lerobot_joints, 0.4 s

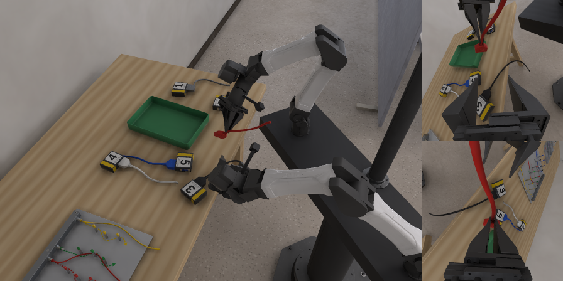R joints -32 -18 137 32 57 71, 349 -328 167, 63 26 -73, 78 -15 61, 7. L joints 42 52 65 22 45 108, 393 -209 148, -14 -83 -53, -79 42 -45, 64. Camera 724 499 1096, -24 -64 -73, -92 39 -4
{"right_j1.pos": -31.7, "right_j2.pos": -18.1, "right_j3.pos": 137.3, "right_j4.pos": 32.2, "right_j5.pos": 56.6, "right_j6.pos": 70.6, "right_grip.pos": 10, "left_j1.pos": 42.5, "left_j2.pos": 51.9, "left_j3.pos": 65.4, "left_j4.pos": 22.2, "left_j5.pos": 44.6, "left_j6.pos": 108.1, "left_grip.pos": 86}

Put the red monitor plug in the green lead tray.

{"right_j1.pos": -37.3, "right_j2.pos": -0.9, "right_j3.pos": 119.4, "right_j4.pos": 33.3, "right_j5.pos": 66.8, "right_j6.pos": 52.0, "right_grip.pos": 0, "left_j1.pos": 42.2, "left_j2.pos": 51.5, "left_j3.pos": 65.9, "left_j4.pos": 22.6, "left_j5.pos": 44.5, "left_j6.pos": 107.8, "left_grip.pos": 86}
